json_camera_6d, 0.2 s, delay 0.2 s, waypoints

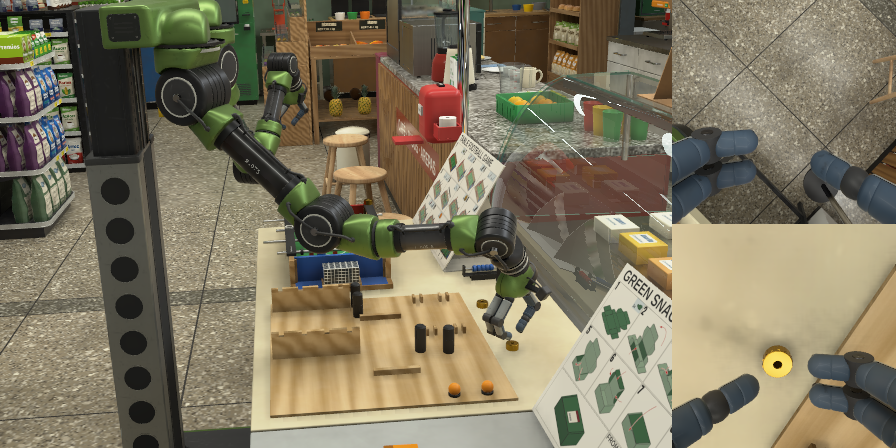R 349 221 1646, -2 96 28, -79 15 -60, 32, tips 0 -25 129, 12 24 130, -12 24 130. L -158 -313 2658, -21 83 52, 71 -24 66, 35, tips 0 27 129, 12 -26 130, -12 -26 130. Base. Camera 1559, -4 -95 -31
{"right": {"position": [0.349, 0.221, 1.646], "rotation": [0.618, 0.233, -0.751, -0.786, 0.154, -0.599], "gripper": 0.032, "thumb": [0.000, -0.025, 0.129], "index": [0.012, 0.024, 0.130], "middle": [-0.012, 0.024, 0.130]}, "left": {"position": [-0.158, -0.313, 2.658], "rotation": [-0.674, -0.507, 0.538, 0.710, -0.240, 0.662], "gripper": 0.035, "thumb": [0.000, 0.027, 0.129], "index": [0.012, -0.026, 0.130], "middle": [-0.012, -0.026, 0.130]}, "base": [0.000, 0.000, 0.000]}

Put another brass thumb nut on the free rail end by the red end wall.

{"right": {"position": [0.356, 0.239, 1.656], "rotation": [0.627, 0.227, -0.745, -0.778, 0.158, -0.608], "gripper": 0.025, "thumb": [0.000, -0.021, 0.129], "index": [0.012, 0.020, 0.130], "middle": [-0.012, 0.020, 0.130]}, "left": {"position": [-0.158, -0.314, 2.658], "rotation": [-0.665, -0.508, 0.547, 0.718, -0.236, 0.655], "gripper": 0.035, "thumb": [0.000, 0.027, 0.129], "index": [0.012, -0.026, 0.130], "middle": [-0.012, -0.026, 0.130]}, "base": [0.000, 0.001, 0.000]}
